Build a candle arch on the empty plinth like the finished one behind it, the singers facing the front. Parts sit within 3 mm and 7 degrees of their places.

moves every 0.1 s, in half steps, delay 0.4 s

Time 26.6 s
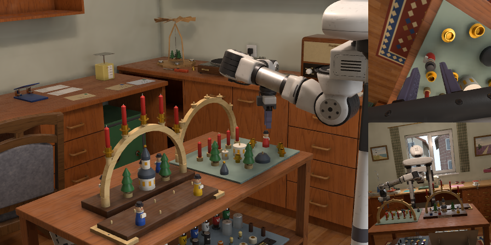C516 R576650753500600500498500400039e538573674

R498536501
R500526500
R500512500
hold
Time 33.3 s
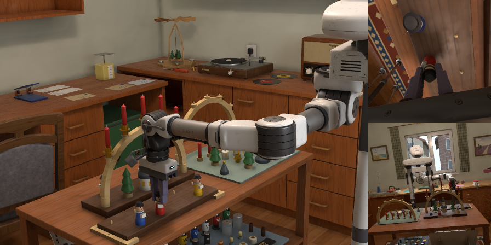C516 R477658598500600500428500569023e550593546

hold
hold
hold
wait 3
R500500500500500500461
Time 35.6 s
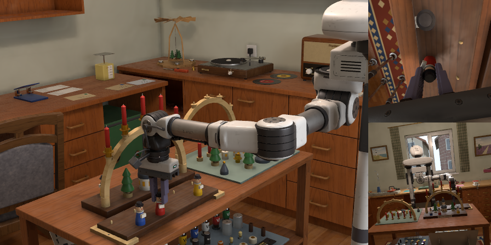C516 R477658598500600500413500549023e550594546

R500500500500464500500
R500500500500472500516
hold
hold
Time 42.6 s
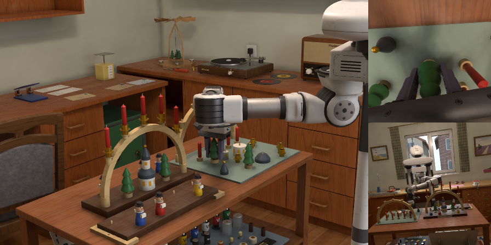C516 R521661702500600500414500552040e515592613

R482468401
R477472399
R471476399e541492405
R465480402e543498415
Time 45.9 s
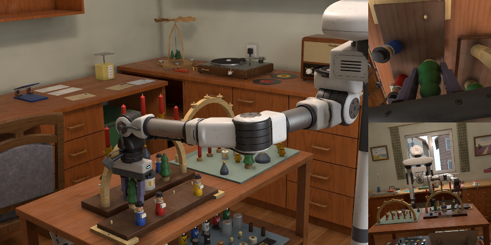C516 R458660601498600500414498552040e538595558

hold
R500502500500498500515
hold
R500502500500500500500
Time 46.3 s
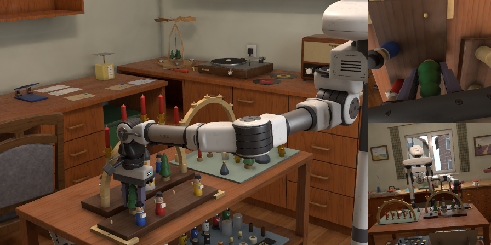C516 R458663601497600500414497552040e538596558

hold
hold
hold
hold
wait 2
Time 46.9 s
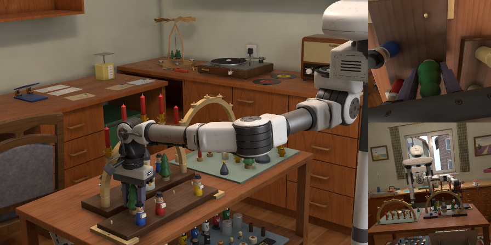C516 R458663601497600500414497551040e538596558

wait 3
R500484500
R500464500
R500436500
R500416500
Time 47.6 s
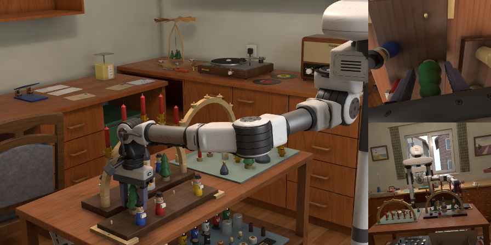C516 R458664601497600500414497551055e538596558

R500410500e499462503
R503418501
R511438510499500498500
R522456521
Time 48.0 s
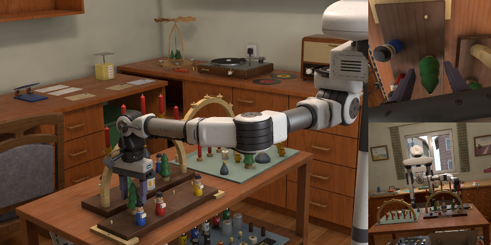C516 R458653601497600500414497551055e538589558

R543470542
R561478563
R573486575499500498500
R577492575
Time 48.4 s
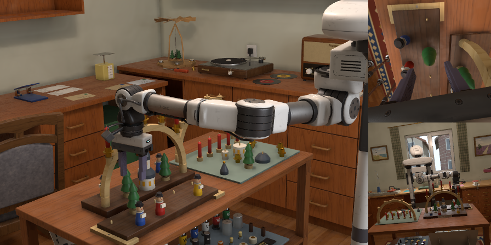C516 R459638602497600500414498551055e538584558

R578496577499500498500
R578498577
R577500580
R576502578
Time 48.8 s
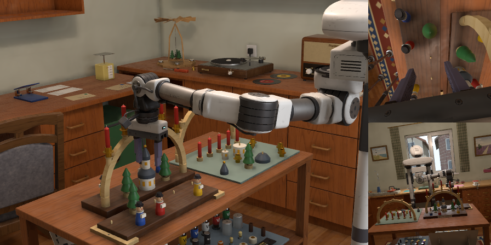C516 R473633616498600499414499551055e541580556

R576502578
R578502577
R577504580
R576506578e469500542
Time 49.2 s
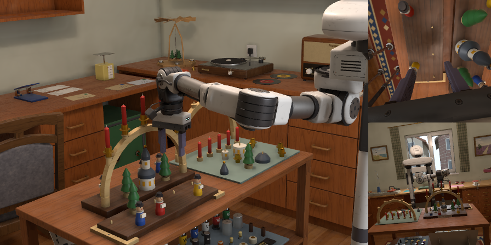C516 R490633633498600499414499551055e539577559

R576508578501500497500
R576508578
R576508578
R578510577
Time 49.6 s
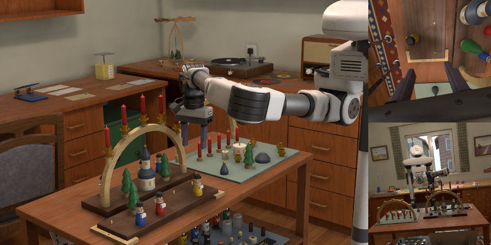C516 R505633648498600499414499551055e535576564

R576512578
R576514578
R576518578
R573520575
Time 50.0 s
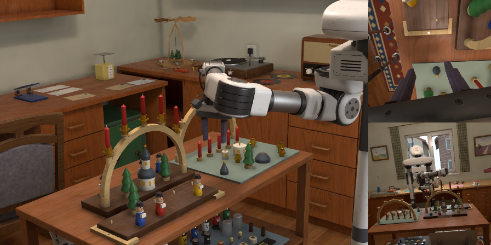C516 R524635668500600500414500551055e525574581

R564522566
R555526554
R535524535
R517520519
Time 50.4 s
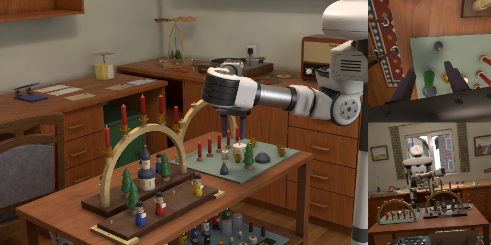C516 R541639685500600500414500551055e519573601

hold
R501504502
hold
hold
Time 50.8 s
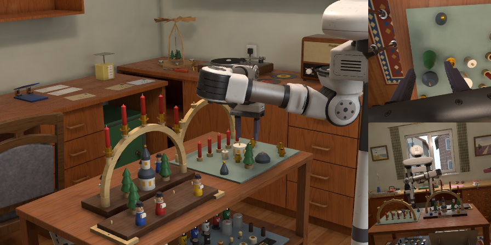C516 R551644695500600500414500551055e517575613

R502516499
R503536501
R503562501
R500580500e492546508
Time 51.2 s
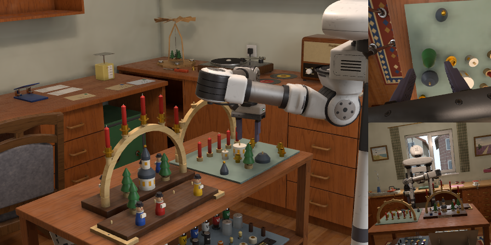C516 R551645695500600500414500551055e517575613

R499572498e495546509
R500554500
R500536500501500502500
R500524500
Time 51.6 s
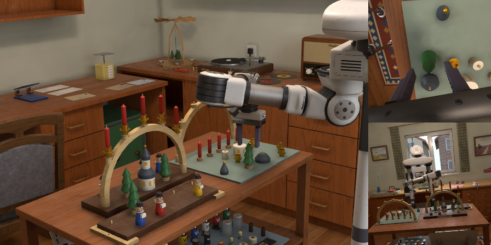C516 R552655696500600500414500551055e516582615

R500514500
hold
hold
R500498500500500500460
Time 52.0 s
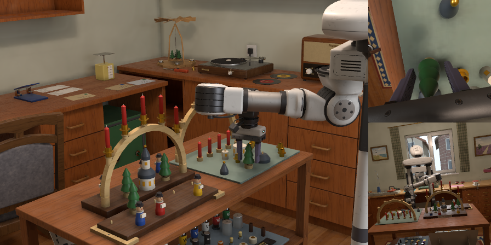C516 R552666695500600500414500551055e516587616

R500498500500500500460
R500500500500500500460
R500500500500500500460
R500500500500500500490
R500500500500500500490
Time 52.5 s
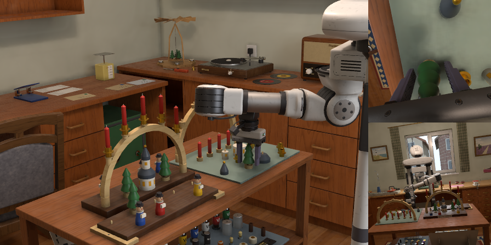C516 R552667695500600500414500551055e516587616

R500500500500500500490
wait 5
R500488500
R497472497
R484452483
R466438469
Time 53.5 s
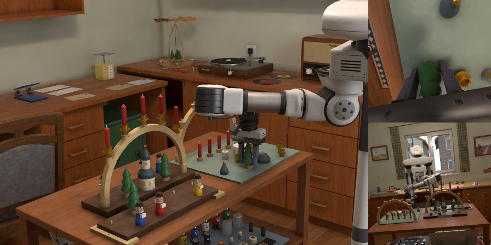C516 R552667695500600500414500551040e516587616

R450442452
R439454442
R431466434499500498500
R428474431
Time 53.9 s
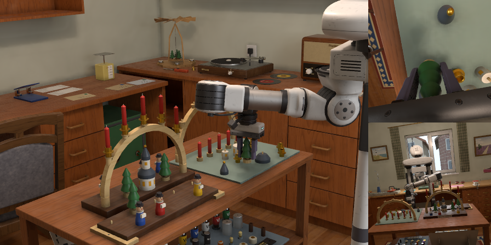C516 R548657692499600500414499551040e516581610

R427482430
R427488430
R425492430
R425494430
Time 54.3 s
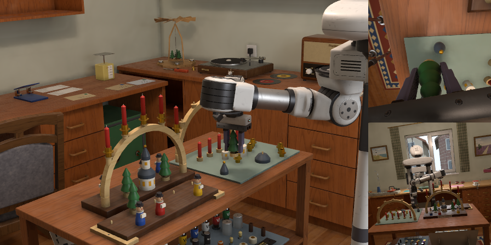C516 R533649678500600500414500551040e521577590

R425498430500500500500
R427502430
R427506430
R425510430
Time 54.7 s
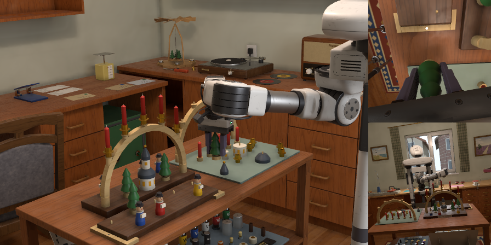C516 R517647663500600500414500551040e528577574

R425514430
R429518433
R440524444
R454526455
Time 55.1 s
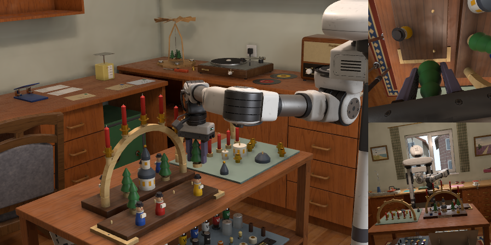C516 R501648647500600500414500551040e534579564

R470524472500500500500
R485520487
R496512495
hold
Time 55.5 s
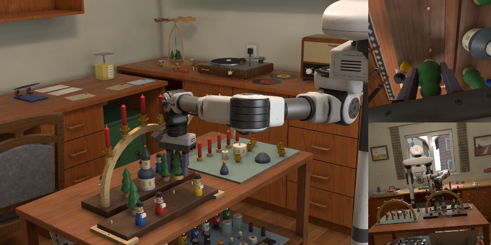C516 R489652636500600500414500551040e536581561

hold
hold
hold
R500510504500500504500
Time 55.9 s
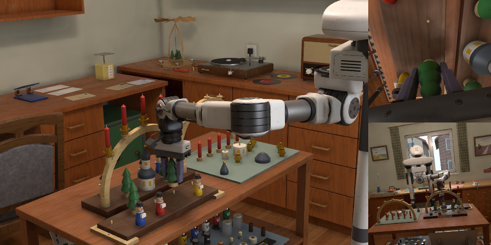C516 R486656633500600500414500551040e537584560

R501520506501500508500
R500526504
R501526502502500504500
R498524501
R500518500e498518501
R500510500
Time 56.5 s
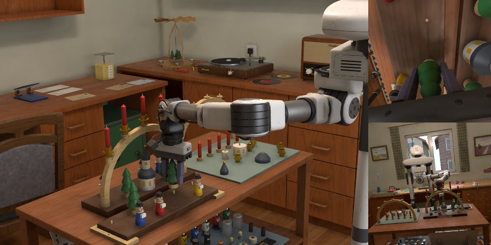C516 R486659633497600501414497551040e537585560

hold
R500502500
hold
R500502500500500500515
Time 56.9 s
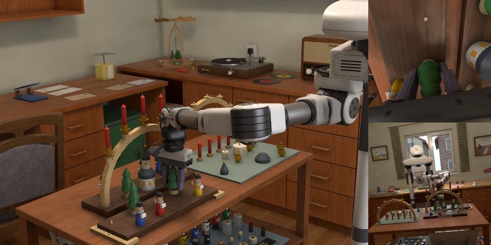C516 R486663634496600501414496551040e537588559

hold
hold
hold
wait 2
R500486500
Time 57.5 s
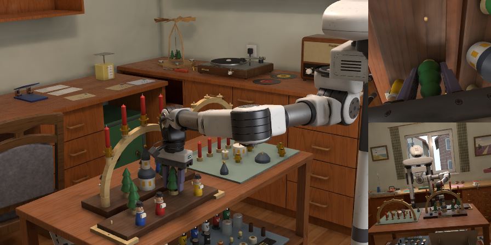C516 R486663634495600501414495551049e537588559

R500468500500500500510
R500440500
R500418500
R501410502499500498500
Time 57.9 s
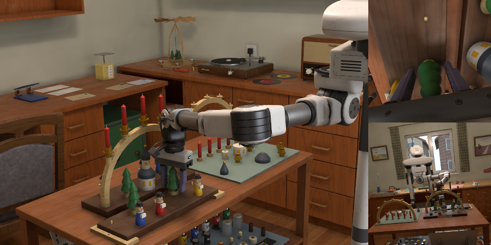C516 R486662634495600501414495551055e537588559

R503416501
R506436508499500498500
R513456518
R529474546499500498500
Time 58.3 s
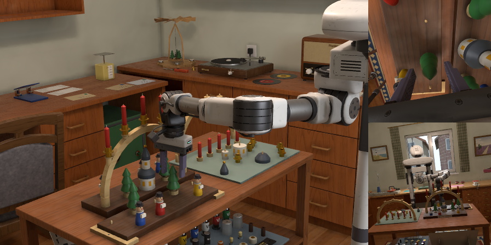C516 R486646634496600501414496551065e538579559

R546484569
R554494583499500498500
R557500589499500498500
R558504590499500498500
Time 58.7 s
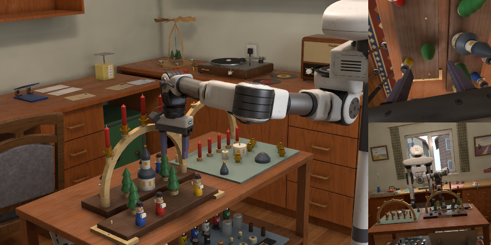C516 R489636639497600501414497551065e537574562

R558508590499500498500
R558510590
R557512589
R557514589
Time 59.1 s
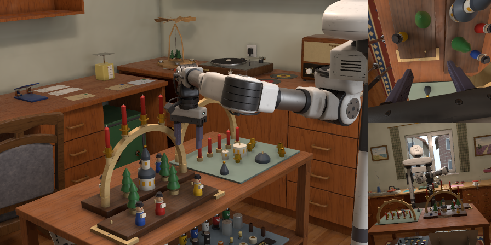C516 R501635658498600500414498551065e530571573

R557514589
R557516589
R557518589501500497500
R557518589
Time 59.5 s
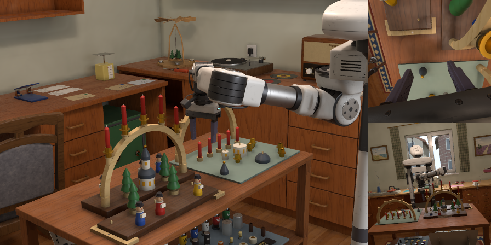C516 R514638677499600499414499551065e523570589

R557518589
R557522589
R556524587
R556528587
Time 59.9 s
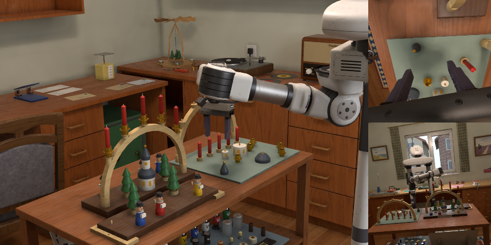C516 R526641697500600499414500551065e518571609

R553530584e508526593
R546532574
R539532557
R524528535
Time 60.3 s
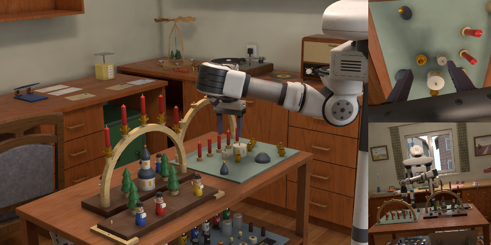C516 R537646714500600499414500551065e518573625

R510522517
R502512505
R501502502
hold
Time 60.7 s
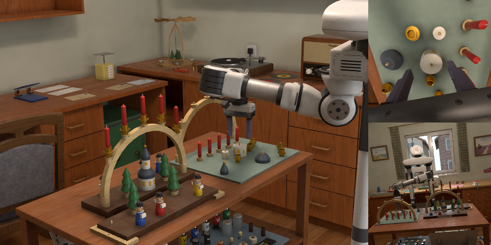C516 R547654729500600499414500551065e521579645

hold
R497516497
R492534497
R495546498
R497546499
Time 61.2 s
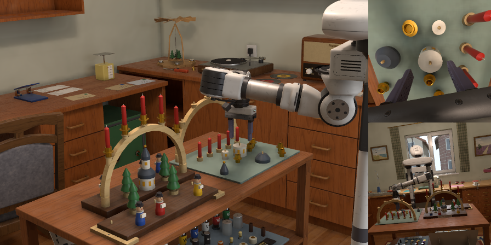C516 R547655730500600500414500551065e521580646

R498538501
R500526500
R500514500
hold
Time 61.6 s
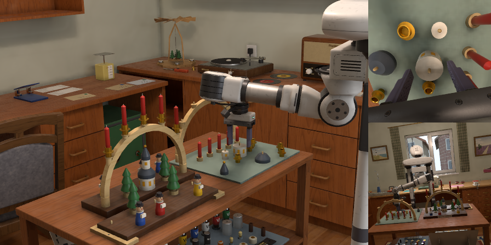C516 R546664729500600500414500551065e520585646

hold
R500498500500500500460
R500500500500500500460
R500500500500500500460
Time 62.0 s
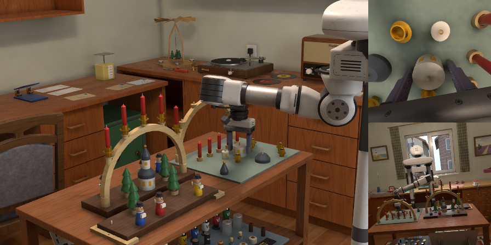C516 R546667729500600500414500551065e520587646

R502500499500500500460
R500500500500500500490
R500500500500500500490
R500500500500500500490
hold
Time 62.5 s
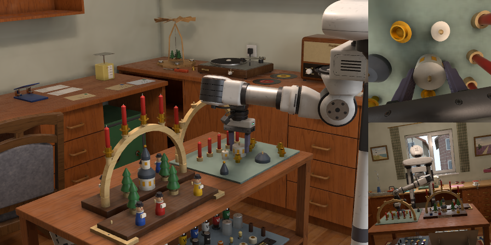C516 R546667729500600500414500551051e520587646

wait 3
R499484498
R499466492
R490446472
R479432448500502500500
R472432427
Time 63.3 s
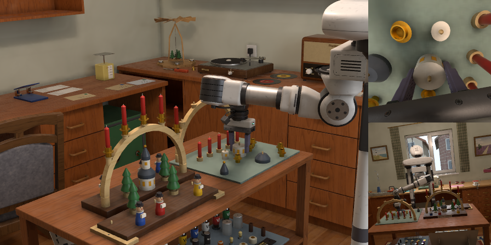C516 R546667729500600500414500551051e520586646

R466440414
R462450410
R459456407
R456460406500502500500
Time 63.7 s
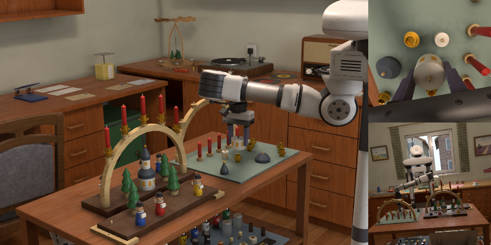C516 R543655721500600500415500552051e518578634

R451462406
R450468406
R447472405497502499500
R445474406
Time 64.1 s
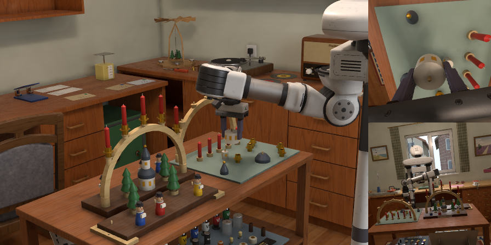C516 R535644701500600501415500552051e518571611

R443476407
R440480409500500500500
R438482409500502500500
R436486410
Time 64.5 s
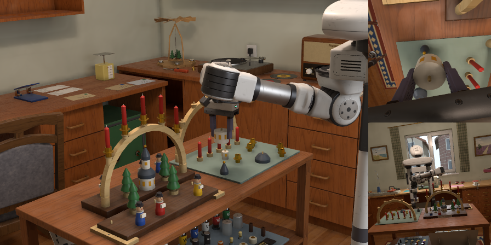C516 R524637680500600500416500554051e524569589

R432490412
R431494415
R430498415500502500500
R426504417
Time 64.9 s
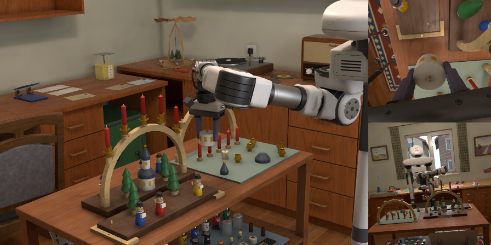C516 R511632660500600501416500554051e532570571

R424510418
R426520421
R425532426500502500500
R430550435
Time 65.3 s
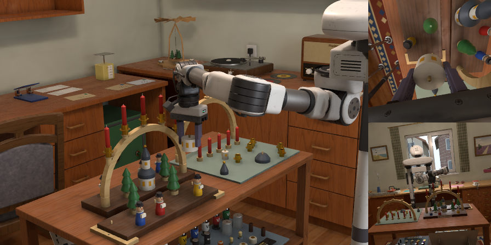C516 R497631643500600501416500555051e537572563

R441566445
R460574465
R480574485
R494558496
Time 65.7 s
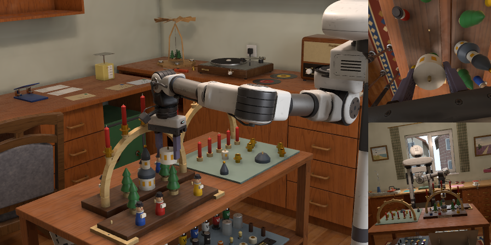C516 R479637624500600501417500556051e539578558

R500536500
R500516500
hold
hold
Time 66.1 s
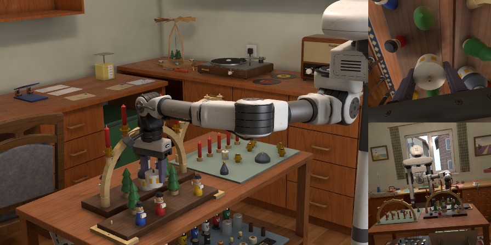C516 R472653617500600500417500556051e538586558

hold
R502510499
R502522499
R502528499
